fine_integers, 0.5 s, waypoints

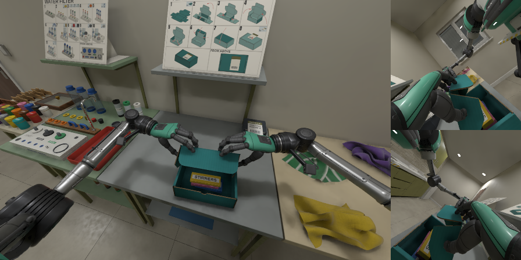R 419 -95 178, -1 66 -75, -4 75 66, 76, tips 17 5 124, 21 92 125, 1 98 123, -13 90 122, -27 92 108. L 440 72 177, -17 -63 -75, 23 72 -66, 71, tips 16 -9 124, 21 -92 125, 0 -100 123, -12 -85 122, -27 -83 111. Base. Head 4 38. Camera 100 6 560, 77 6 -63, 7 -100 0
41867,-9525,17779,-704,29351,11083,7570,1657,461,12410,2071,9213,12483,97,9848,12302,-1261,9010,12200,-2721,9201,10810,44012,7179,17707,-4295,-28355,10670,7148,1628,-930,12445,2095,-9198,12490,36,-9959,12291,-1205,-8488,12178,-2705,-8322,11081,0,0,0,709,6556

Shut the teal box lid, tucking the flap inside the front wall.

37920,-9925,11717,-1497,30942,6228,6674,1526,383,12483,2090,8846,12559,356,8899,12595,-1261,8967,12099,-2825,9173,10826,40263,8534,11435,-5371,-29758,5816,6848,1469,-413,12446,2110,-8924,12596,420,-8632,12496,-1206,-8981,12178,-2705,-9020,10881,-57,7,3,713,6555
